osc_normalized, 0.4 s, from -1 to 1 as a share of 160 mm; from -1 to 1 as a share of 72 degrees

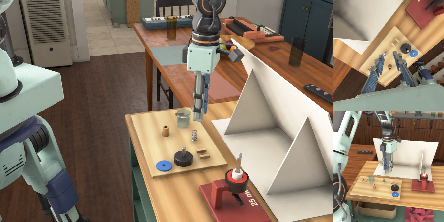R 461 285 122, 0 0 -100, 20 -98 0, 34. Base. Camera 770 -431 566, -43 75 -50, 87 50 1

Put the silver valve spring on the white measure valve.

[-0.098, 0.097, -0.187, -0.003, -0.002, -0.003, 0.50, 0.000, 0.000, 0.000]
